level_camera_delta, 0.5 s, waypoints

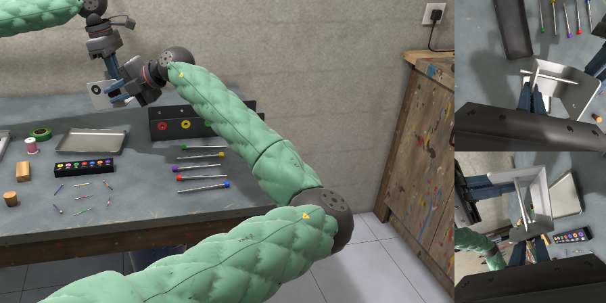R -280 449 1006, -83 50 25, 49 87 -9, 18. L -293 448 1119, 25 97 -5, -20 0 -98, 3. Camera 1402, 2 52 86, 100 -3 0

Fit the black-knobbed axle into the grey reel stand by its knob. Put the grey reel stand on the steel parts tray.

R503498496500500500516 L500499500499500500497
